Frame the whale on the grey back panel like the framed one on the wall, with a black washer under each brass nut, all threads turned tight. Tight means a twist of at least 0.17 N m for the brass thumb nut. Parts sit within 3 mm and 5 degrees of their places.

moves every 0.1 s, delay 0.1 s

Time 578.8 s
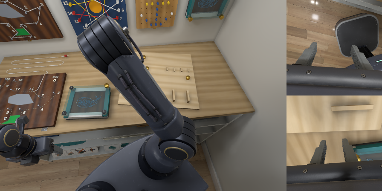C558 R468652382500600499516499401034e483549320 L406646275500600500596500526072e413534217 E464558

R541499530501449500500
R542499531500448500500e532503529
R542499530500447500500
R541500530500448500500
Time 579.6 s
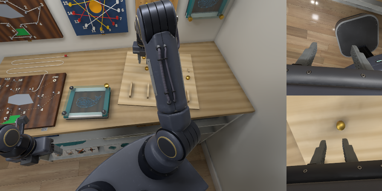C558 R501654406500600499600500502034e508555342 L406646275500600500596500526072e412534217 E464558

R505529503500492500500
R501519500
R500507499
hold
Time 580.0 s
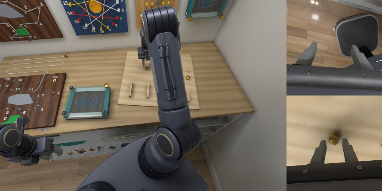C558 R503665408500600499599500513034e508559346 L406646274500600500596500526072e412534217 E464558

hold
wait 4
R499499499
R499501499
R500504499
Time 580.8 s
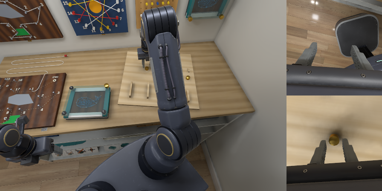C558 R503665408500600499599500513034e508559346 L406646275500600500596500526072e412534217 E464558

R501506499501500500500
R500506499
R500505499
R500505499
